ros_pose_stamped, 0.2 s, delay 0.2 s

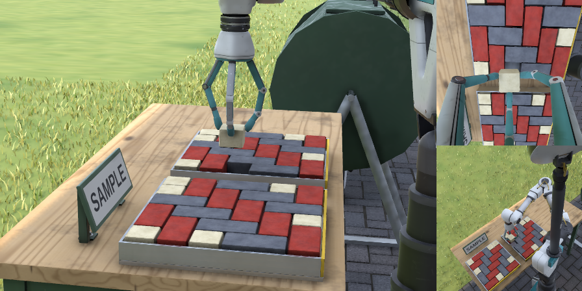R 423 -93 134, 0 0 -100, -77 63 0, 50, tips 0 -33 198, 30 16 199, -24 15 198. Base. Camera 502 1377 518, -3 -96 -28, -100 3 2
pose: {position: {x: 0.4228, y: -0.0928, z: 0.1338}, orientation: {x: -0.428, y: 0.904, z: 0.000, w: 0.001}}
gripper: {position: 0.0505}
thumb: {thumb_x: 0.0000, thumb_y: -0.0328, thumb_z: 0.1984}
index: {index_x: 0.0296, index_y: 0.0159, index_z: 0.1991}
middle: {middle_x: -0.0245, middle_y: 0.0148, middle_z: 0.1983}
base: {forward: 0.0000, left: 0.0000, turn_left: 0.000}

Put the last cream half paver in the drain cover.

pose: {position: {x: 0.4087, y: -0.0980, z: 0.1016}, orientation: {x: -0.418, y: 0.909, z: 0.001, w: 0.000}}
gripper: {position: 0.0359}
thumb: {thumb_x: 0.0000, thumb_y: -0.0086, thumb_z: 0.1920}
index: {index_x: -0.0008, index_y: -0.0083, index_z: 0.1870}
middle: {middle_x: -0.0022, middle_y: 0.0001, middle_z: 0.1903}
